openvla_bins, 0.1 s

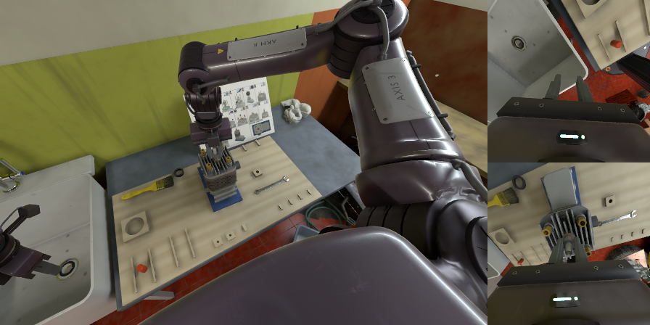R -93 -30 596, -1 61 79, 97 -20 16, 20. L -492 266 461, -1 65 76, 97 19 -15, 30. Base. Head -28 52. Camera 1500, 0 -61 -79

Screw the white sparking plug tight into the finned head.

128 128 128 128 128 128 81 128 128 128 128 128 128 70 128 128 128 128 128
